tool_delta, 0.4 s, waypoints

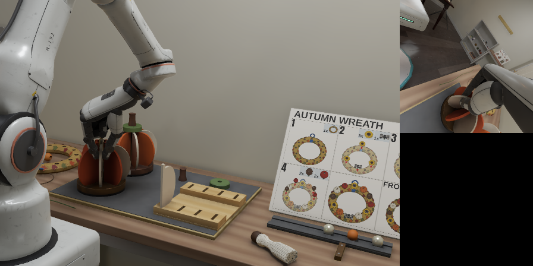R -248 428 1256, -7 98 20, -100 -6 -5, 0, tips 21 55 176, 23 76 178, 9 64 89, -14 61 80, -31 59 72. Base. Camera 1365, 1 27 96, 100 -5 0

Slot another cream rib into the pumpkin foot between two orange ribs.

R502499508500500500500t503514496i503484494m500500500r500500499l501500500 B500500500
